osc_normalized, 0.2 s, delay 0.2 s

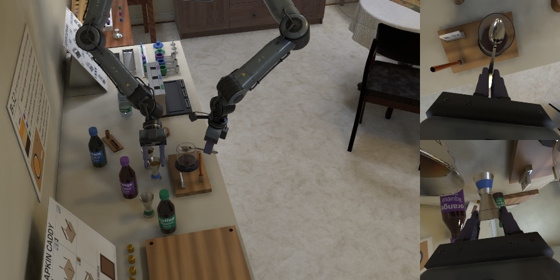R 556 0 108, 81 26 -52, -31 95 -2, 47. L 440 171 107, 0 -26 -96, -100 1 0, 11. Base. Camera 1778 505 1251, -76 -19 -62, -22 98 -3

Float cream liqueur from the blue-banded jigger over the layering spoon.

[-0.061, 0.039, 0.031, -0.034, 0.016, 0.183, 0.36, 0.000, 0.000, 0.000, 0.000, 0.000, 0.000, 1.00, 0.000, 0.000, 0.000]
